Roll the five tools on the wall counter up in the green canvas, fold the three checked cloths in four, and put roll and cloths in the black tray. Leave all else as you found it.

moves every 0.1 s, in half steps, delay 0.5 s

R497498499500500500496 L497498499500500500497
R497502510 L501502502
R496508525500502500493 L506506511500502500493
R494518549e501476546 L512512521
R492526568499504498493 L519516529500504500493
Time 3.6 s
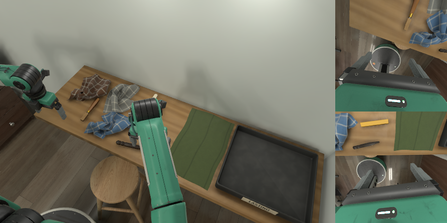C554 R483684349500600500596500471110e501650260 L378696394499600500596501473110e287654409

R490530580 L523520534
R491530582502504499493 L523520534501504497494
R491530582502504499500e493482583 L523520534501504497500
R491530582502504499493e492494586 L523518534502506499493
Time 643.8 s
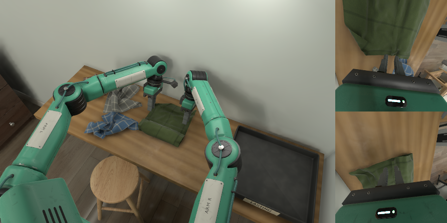C554 R519719401485594469459466415019e541657326 L479720420486593465465463414019e410663387

R518500528530500488500 L517498517525484491500
R517498530529498486500 L519498517523486492500
R519496529529500486503 L518498515523486492503
R515496524527500486500 L515496512521488493500
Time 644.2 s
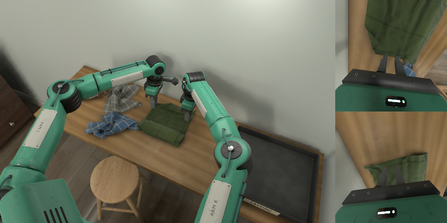C554 R522720408496599490457489411025e546652323 L483719424494598482472481406022e405660388

R512496521524500490500 L513496508519488493500
R510496516518500491500 L510496505514492493500
R508496510513500493500 L508498504511494494500
R504498505508500497500
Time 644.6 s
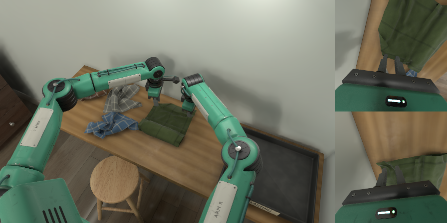C554 R526720415505599511457512410028e551648321 L487719428502600498482499402023e402658388

hold
hold
hold
hold
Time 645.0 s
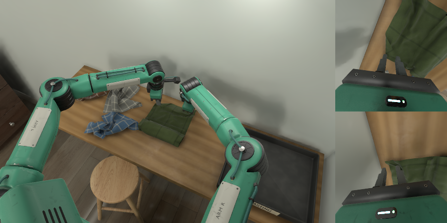C554 R528719419513596526458529414028e553645319 L489719430506599511489511401025e400657388

hold
hold
R499498498
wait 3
R497494492497494499500 L495494498500502500500
R494492489495486498500 L489492498499504498504
R491490486493476498500 L480488498497506497500
R490488482490470497500 L475486500495508498500
R487488481490468497500 L472484499495508498500
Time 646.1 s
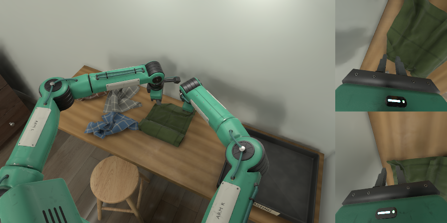C554 R528719420513595528459531414028e553645319 L490719431507599512490513401025e400657388

R485488480490468497500 L471486497494508496505
R485490480489468498500 L471486497496508495500
R483492483488466496503 L473488495496508495503
R483494483488468496500 L475488494495508498500
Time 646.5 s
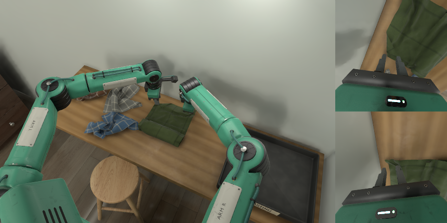C554 R527718418511596525470528409028e553644319 L487717431509599510487511401029e397657388

R481494483490468497500 L475490494495510498503
R481496483490468497500 L476488492494510496500
R481496483489468498500 L475490490496508495504
R480498484490466497500 L475492490497508497500
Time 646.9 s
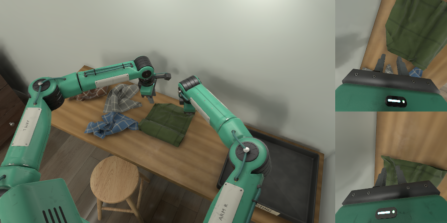C554 R524716415508598520493521402028e554644318 L481715431512599506482509402037e390657388

R480498484493466498500 L474494492497508499504
R480502484494466500500 L475492490498508501500
R478502486494466502500 L475492488498506501504
R475502488494466500500e486506509 L476492485498506501500e483494493
